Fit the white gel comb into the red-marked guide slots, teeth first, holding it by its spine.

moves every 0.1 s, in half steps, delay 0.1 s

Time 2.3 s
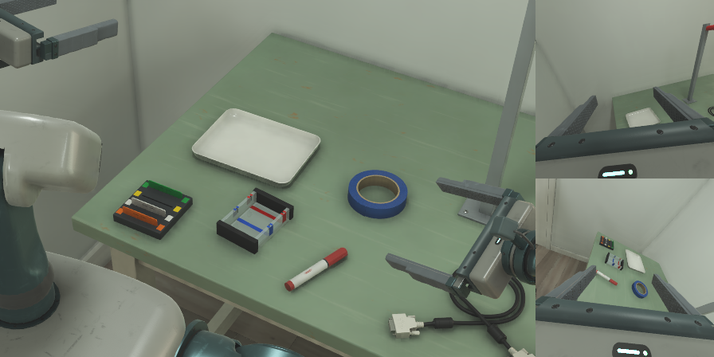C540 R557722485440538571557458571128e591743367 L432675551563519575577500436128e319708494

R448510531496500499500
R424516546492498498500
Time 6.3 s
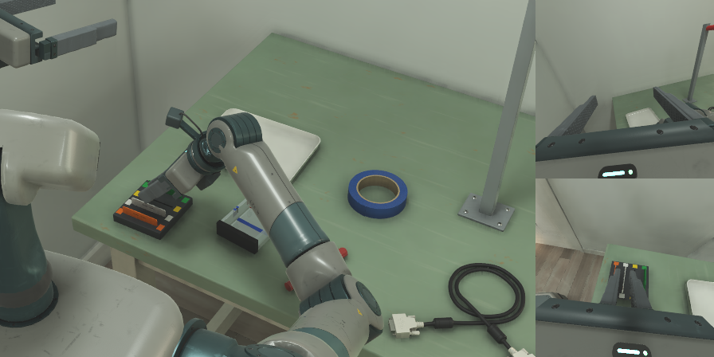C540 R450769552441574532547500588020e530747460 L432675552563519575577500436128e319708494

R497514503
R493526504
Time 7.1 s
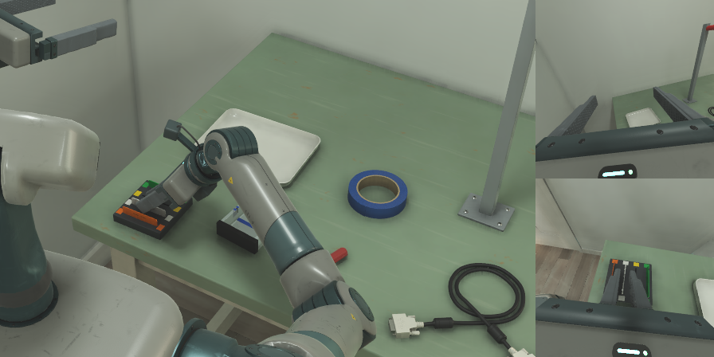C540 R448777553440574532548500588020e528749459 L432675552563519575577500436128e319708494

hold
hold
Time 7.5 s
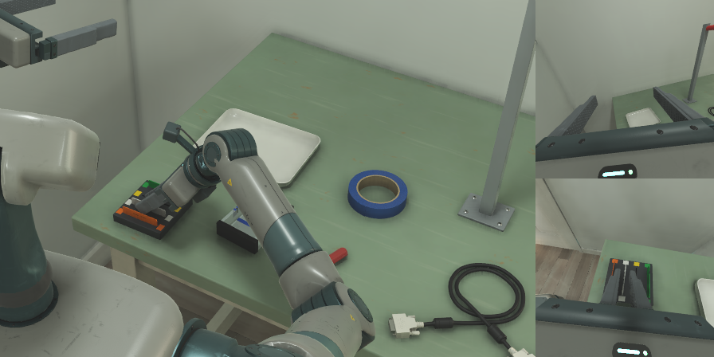C540 R448778553441574532548500588020e527750459 L432675552563519575577500436128e319708494

hold
hold
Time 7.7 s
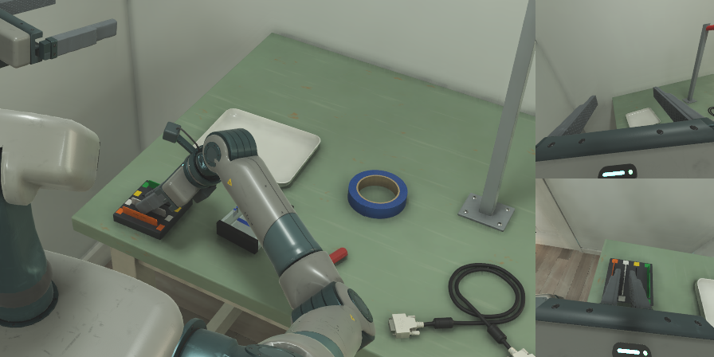C540 R448778553441574532548500588004e527750459 L432675552563519575577500436128e319708494

hold
hold
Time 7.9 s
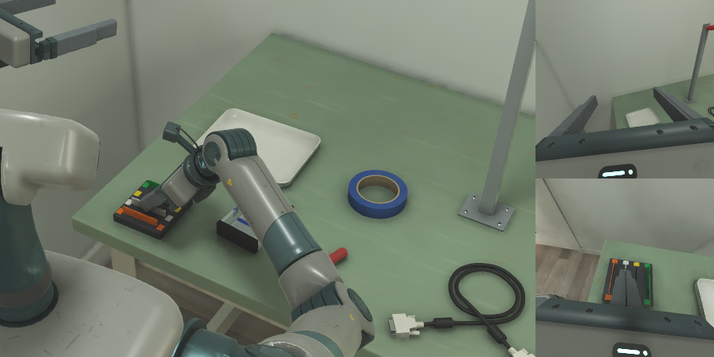C540 R448778554441574532548500588000e527750459 L432675552563519575577500436128e319708494

hold
R503488497
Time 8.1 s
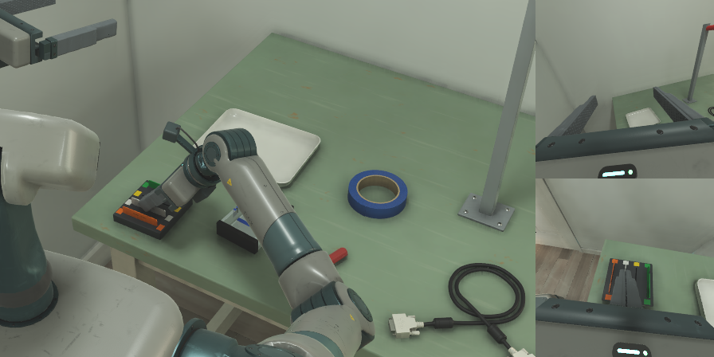C540 R448778554441574532548500588000e527750459 L432675552563519575577500436128e319708494

R503478497
R503460497
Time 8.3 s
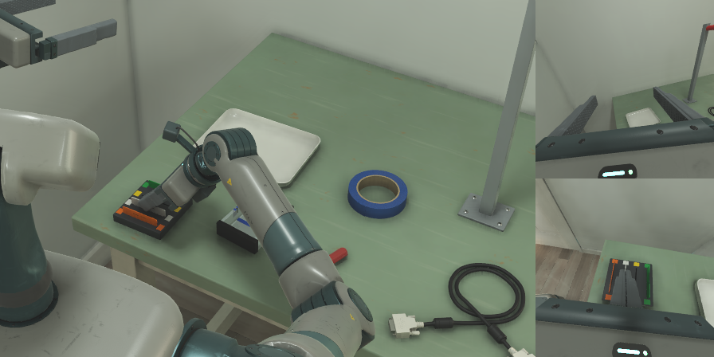C540 R448777553441574532548500588000e527750459 L432675552563519575577500436128e319708494

R509448498e501482513
R529440498
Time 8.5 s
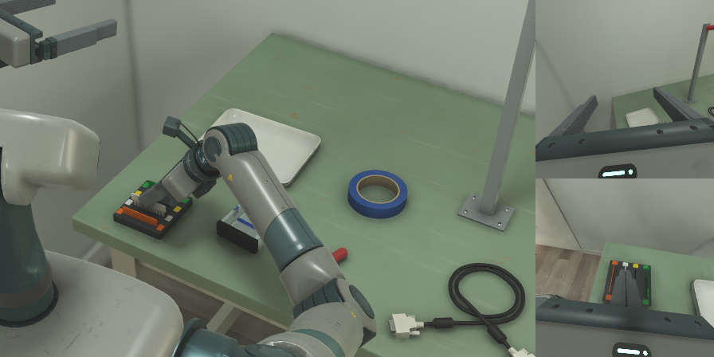C540 R448774553441574532548500588000e528749460 L432675552563519575577500436128e319708494

R555438500500502500500
R586446501500504500500
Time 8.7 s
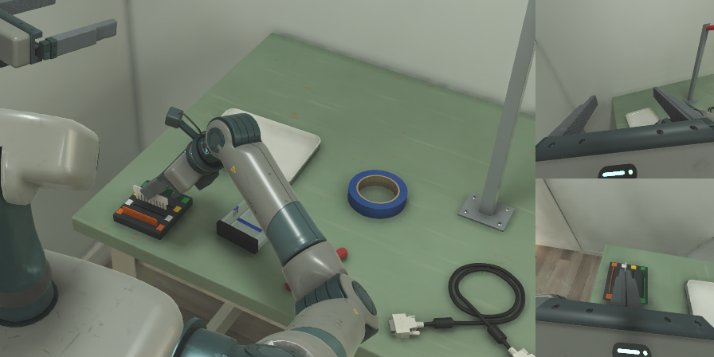C540 R450769554441574532548500588000e529747461 L432675552563519575577500436128e319708494

R607458500500506500500
R621472501500508500500
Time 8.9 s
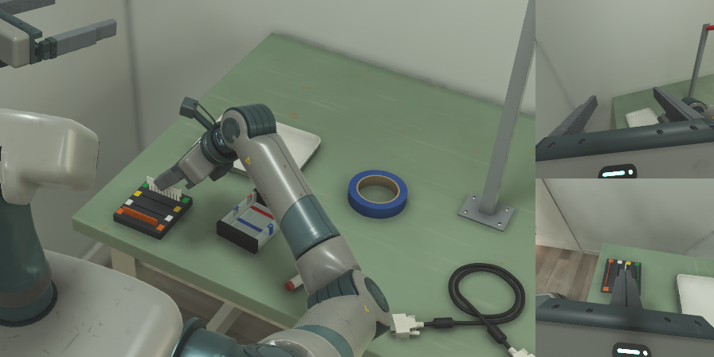C540 R460764554441574534550500587000e536744460 L432675552563519575577500436128e319708494

R627480501500510500500
R627490501502510500500e562496471
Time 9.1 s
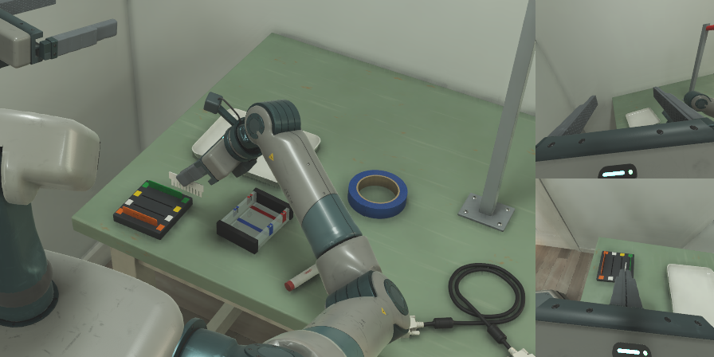C540 R468762554442574535552500586000e539743459 L432675552563519575577500436128e319708494

R627498501500510500500e556498470
R623510502500508500500
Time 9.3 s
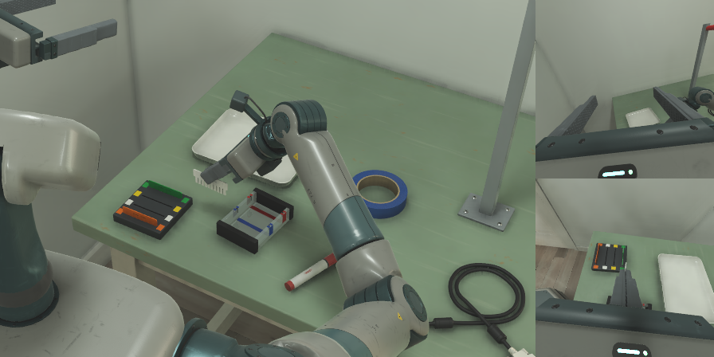C540 R479762555443574537554500584000e545743457 L432675552563519575577500436128e319708494

R616516502500508500500
R598526500
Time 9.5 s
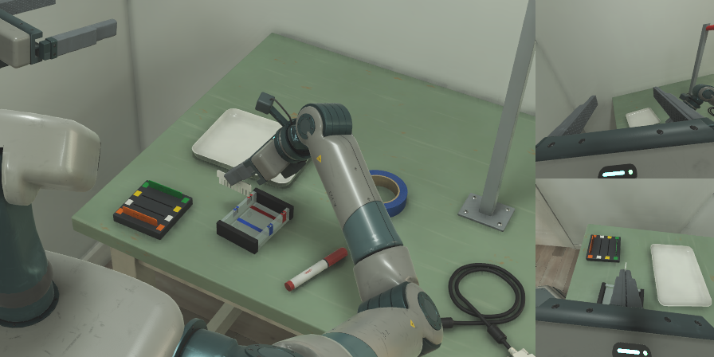C540 R490763555444574538556500583000e550743454 L432675552563519575577500436128e318708494

R578532500500504498500
R548532499
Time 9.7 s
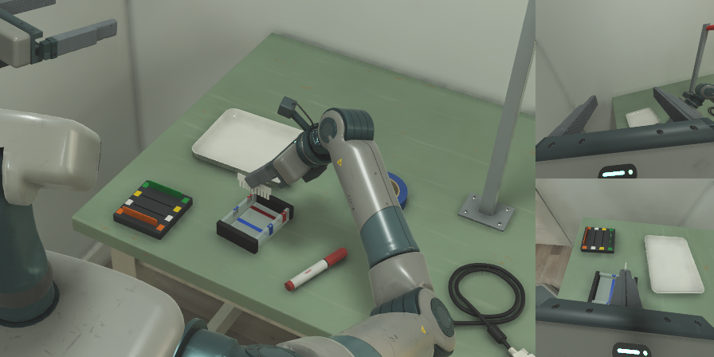C540 R498765555445574539557500582000e554743451 L432675552563519575577500436128e318708494

R525528498
R509518498500502500500
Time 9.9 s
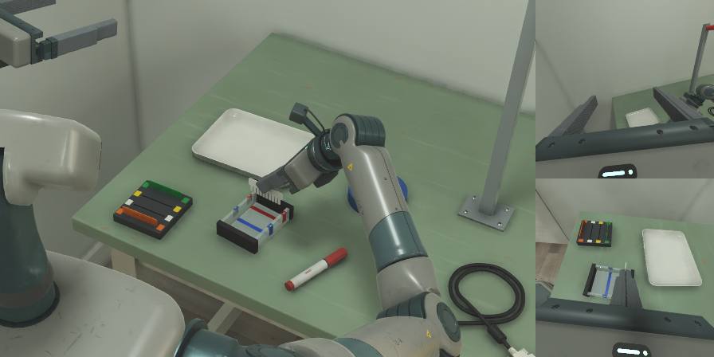C540 R502768555445574539558500582000e556743449 L432675552563519575577500436128e318708494

hold
hold
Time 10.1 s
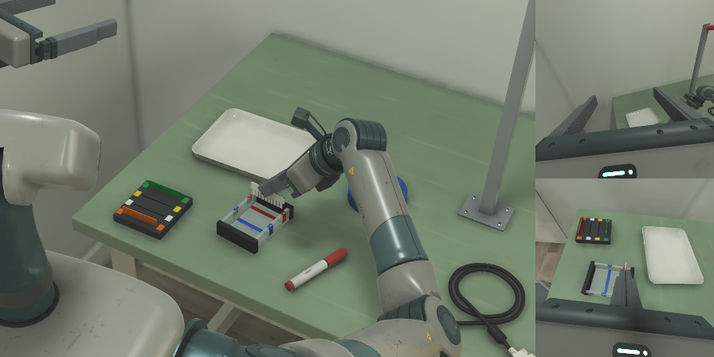C540 R503770555445574539558500581000e556744449 L432675552563519575577500436128e318708494

hold
R500504498
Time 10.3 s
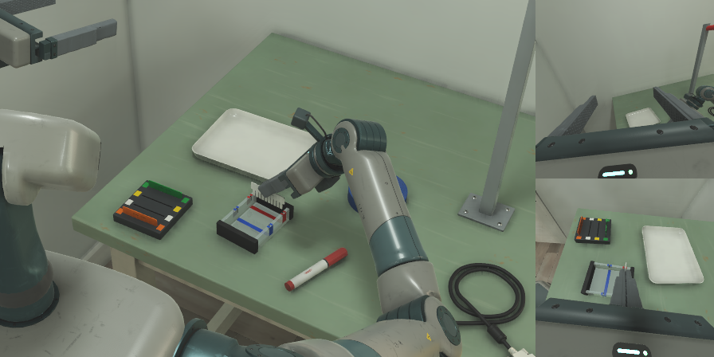C540 R503770555445574540559500581000e556744449 L432675552563519575577500436128e318708494

R499512498
R499518498502502500500
